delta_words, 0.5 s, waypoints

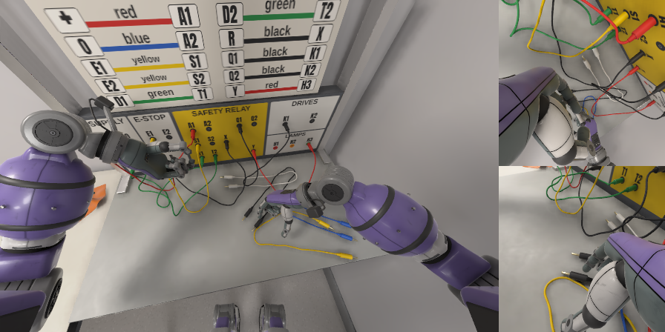R 66 496 170, -19 89 -42, -73 16 66, 50, tips 15 2 124, 15 91 126, 6 44 74, -10 40 66. L -131 300 261, 99 7 12, 7 -100 -5, 11, tips 17 -28 107, 17 -66 108, 7 -43 74, -10 -40 66. Base. Head 0 52. Camera 1362, 0 79 62, 100 0 0

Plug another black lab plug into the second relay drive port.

R left 18 down 4 away 27 tipaway 1 ccw 1 tipleft 4 close 25t502517482i502481481m499500500r500500500 L right 0 open 1t500500500i500499500m500500499r500500500 B500500500
